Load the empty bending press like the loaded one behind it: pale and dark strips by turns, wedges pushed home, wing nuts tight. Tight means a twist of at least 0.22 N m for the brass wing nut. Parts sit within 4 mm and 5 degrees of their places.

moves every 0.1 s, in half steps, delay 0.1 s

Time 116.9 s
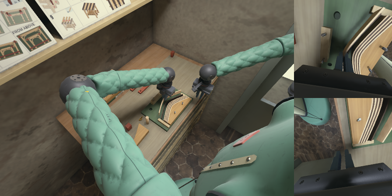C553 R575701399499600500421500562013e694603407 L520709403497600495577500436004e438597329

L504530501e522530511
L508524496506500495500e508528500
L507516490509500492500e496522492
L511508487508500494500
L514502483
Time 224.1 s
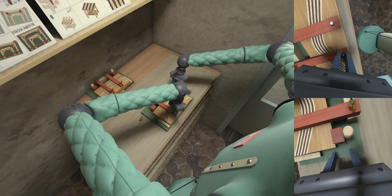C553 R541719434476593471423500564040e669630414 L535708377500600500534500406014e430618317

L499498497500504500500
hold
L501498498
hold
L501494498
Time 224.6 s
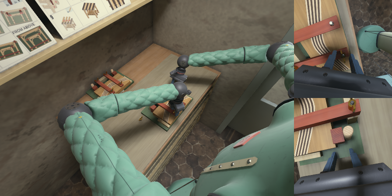C553 R541719434476593471423500564040e669630414 L535708377500600500532500405040e430618317

L501478498e500486506
L499460497e496476505
L488450498500498500500e488472498
L470454495500492500500e476476484
L431478493500480500500e454486458
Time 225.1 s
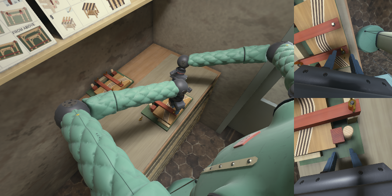C553 R541719434476593471423500564040e669629414 L534701377500600500532500405040e428613317

L398504491500468500500e444500438
L378518489500462500500e438508424
L380518489500462500500e444510424
L380518489500462500500e450506426
L380520489500460500500e454504427
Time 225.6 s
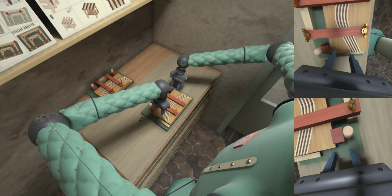C553 R541719434476593471423500564040e669630414 L508701376500600500557500418040e413612300

L383524491500460500500e461508431
L392530491500462500500e468516435
L427538494500478500500e485520462
L462546494e500526485
L488534498e508520502
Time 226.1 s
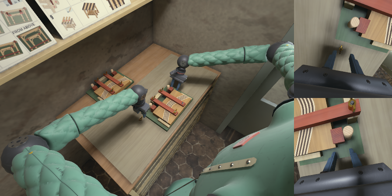C553 R541719434476593471423500564040e669630414 L480709374501600500580499440040e403614283

L498518499501500503500e506510506
hold
hold
hold
hold
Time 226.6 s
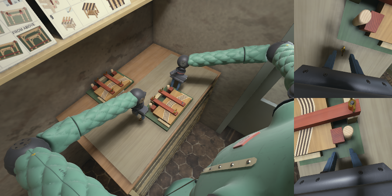C553 R541719434476593471423500564040e669629414 L479714374500600500580501440040e404616282

L501508498501500498492
L503518499
L503526499
L501526498
L499524497
L501522498500500500500
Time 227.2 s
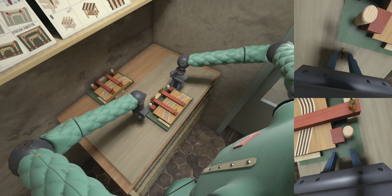C553 R541719434476593471423500564040e669630414 L479720374500600500580500440032e405620282

L501516498
L501508498
hold
hold
hold
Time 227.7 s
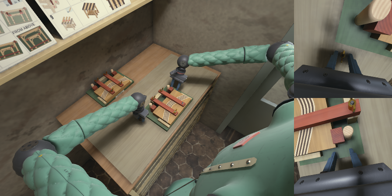C553 R541719434476593471423500564040e669630414 L479723374500600500580500440032e405622282

L501498498500500500468
hold
hold
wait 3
L499482497
L499456497
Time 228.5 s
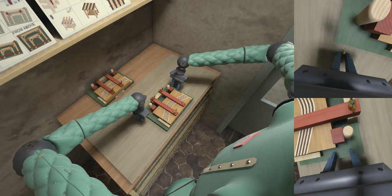C553 R541719434476593471423500564040e669630414 L479724374500600500580500440014e406622283

L510428503e494462513
L531406508e500454527
L558414516497494501500e515468547
L589442524498484499500e535498563
L612468531500478500500e551518577
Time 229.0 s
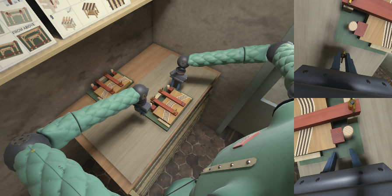C553 R541719434476593471423500564040e669629414 L485706376500600500581500441014e405613287

L616482532500480500500e559522579
L618486533500480500500e567524582
L615488534502480501500e570524578
L613488533502482501500e573524575
L618488533501482498500e579524575
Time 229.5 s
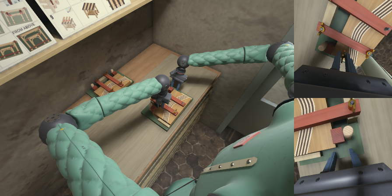C553 R541719434476593471423500564040e669630414 L515701385500600500591500458014e421618307

L618488533501482498500
L614488532500482500500
L595498526500484500500
L564518516500490500500
L529526507501496498500
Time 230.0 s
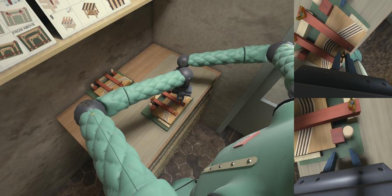C553 R541719434476593471423500564040e669630414 L546699393500600499596500473014e442624324

L508520500
L499508497
hold
L501498498
hold
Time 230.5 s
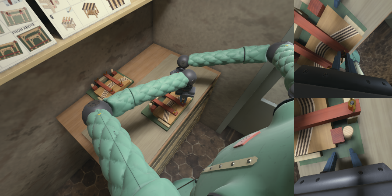C553 R541719434476593471423500564040e669630414 L549703394501600499597499475014e445627325

hold
hold
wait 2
L499502496501498503500
L499506496503498503500e506496506
L501508496
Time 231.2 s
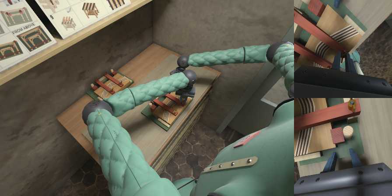C553 R541719434476593471423500564040e669630414 L549704394500600500597500476014e446627326

L501508498
L501512498
L499512497
L499508497
L499502497500508500500
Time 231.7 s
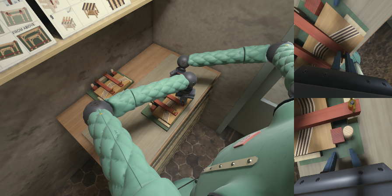C553 R541719434476593471423500564040e669630414 L549707394499600501597501476014e446628326

L499502497500546500500
L499502497500580500500
L499502497500562500500
L499502497500524500500
hold
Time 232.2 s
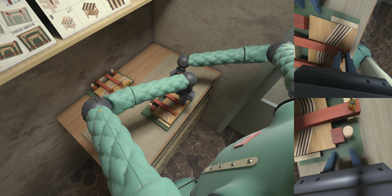C553 R541719434476593471423500564040e669630414 L549707394500600501580501440014e446624327

hold
L499502497500500500529
hold
hold
hold
hold
